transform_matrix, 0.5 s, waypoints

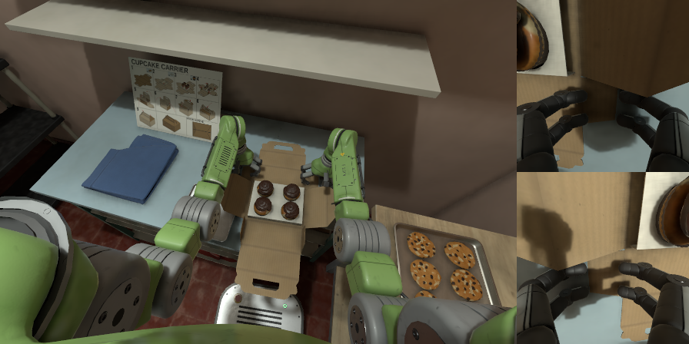R 569 -150 8, 0 14 -99, 1 99 14, 40, tips 19 -28 131, 18 28 130, -18 28 131, -18 -28 130. L 576 127 9, 0 -14 -99, 2 99 -14, 39, tips 18 28 131, 18 -28 130, -18 -28 130, -18 28 131. Base. Head 8 57. Camera 104 10 761, 54 8 -84, 14 -99 0
right matrix: -1.000 0.015 0.004 0.569 0.015 0.991 0.136 -0.150 -0.002 0.136 -0.991 0.008; gripper: 0.040; thumb: 0.019 -0.028 0.131; index: 0.018 0.028 0.130; middle: -0.018 0.028 0.131; ring: -0.018 -0.028 0.130
left matrix: -1.000 0.016 -0.004 0.576 0.017 0.990 -0.140 0.127 0.002 -0.140 -0.990 0.009; gripper: 0.039; thumb: 0.018 0.028 0.131; index: 0.018 -0.028 0.130; middle: -0.018 -0.028 0.130; ring: -0.018 0.028 0.131
base: 0.000 0.000 0.000
head: 0.141 0.995

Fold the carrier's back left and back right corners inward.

right matrix: -1.000 0.014 0.004 0.568 0.015 0.990 0.137 -0.147 -0.002 0.137 -0.991 -0.002; thumb: 0.019 -0.028 0.130
left matrix: -1.000 0.025 -0.006 0.575 0.026 0.990 -0.139 0.124 0.002 -0.139 -0.990 -0.002; gripper: 0.040; index: 0.018 -0.028 0.131
